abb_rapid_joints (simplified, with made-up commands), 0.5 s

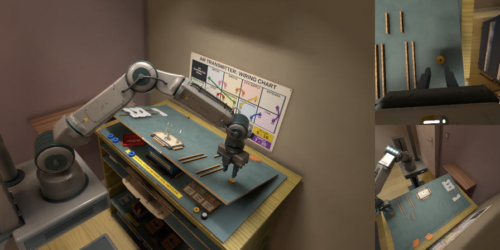R joints 15 49 -37 78 35 61 -61, 563 -363 1018, 8 1 -100, 4 -100 -1, 32. Torso joints 593. Base. Camera -74 -739 1700, 59 58 -56, 73 -68 7
MoveAbsJ [15.5,48.8,-36.9,78.2,35.4,61.2,-61.3], v10, fine, tool0;
g_MoveTo 32.5;
Set_torso [592.8];
Set_base [0.0,0.0,0.0];

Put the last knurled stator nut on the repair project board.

MoveAbsJ [16.4,55.7,-36.5,70.0,33.9,63.9,-56.8], v80, fine, tool0;
Set_base [-0.1,0.0,0.0];
